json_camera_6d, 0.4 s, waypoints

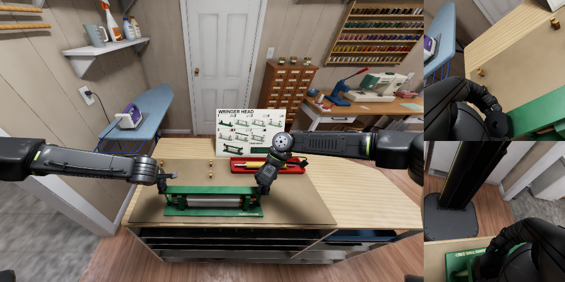R 212 186 559, 12 69 72, -72 56 -42, 30, tips 13 18 104, 21 60 105, 5 60 105, -9 34 48, -18 34 44. L -196 182 562, 3 85 52, 25 50 -83, 30, tips 11 -19 104, 20 -61 105, 5 -61 105, -8 -34 49, -18 -33 44. Base. Camera 669, 0 -76 -65
{"right": {"position": [0.212, 0.186, 0.559], "rotation": [0.686, 0.465, -0.559, -0.718, 0.557, -0.417], "gripper": 0.030, "thumb": [0.013, 0.018, 0.104], "index": [0.021, 0.060, 0.105], "middle": [0.005, 0.060, 0.105], "ring": [-0.009, 0.034, 0.048], "little": [-0.018, 0.034, 0.044]}, "left": {"position": [-0.196, 0.182, 0.562], "rotation": [0.968, -0.158, 0.195, 0.249, 0.495, -0.832], "gripper": 0.030, "thumb": [0.011, -0.019, 0.104], "index": [0.020, -0.061, 0.105], "middle": [0.005, -0.061, 0.105], "ring": [-0.008, -0.034, 0.049], "little": [-0.018, -0.033, 0.044]}, "base": [0.000, 0.000, 0.000]}

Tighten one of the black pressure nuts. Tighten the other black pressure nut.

{"right": {"position": [0.212, 0.185, 0.559], "rotation": [-0.292, 0.621, -0.727, -0.944, -0.067, 0.322], "gripper": 0.015, "thumb": [0.014, 0.034, 0.100], "index": [0.019, 0.051, 0.103], "middle": [0.005, 0.053, 0.103], "ring": [-0.009, 0.035, 0.047], "little": [-0.018, 0.034, 0.043]}, "left": {"position": [-0.197, 0.183, 0.562], "rotation": [0.702, 0.462, -0.542, -0.704, 0.333, -0.628], "gripper": 0.015, "thumb": [0.015, -0.034, 0.101], "index": [0.019, -0.053, 0.103], "middle": [0.005, -0.053, 0.103], "ring": [-0.008, -0.035, 0.047], "little": [-0.018, -0.035, 0.043]}, "base": [0.000, 0.000, 0.000]}
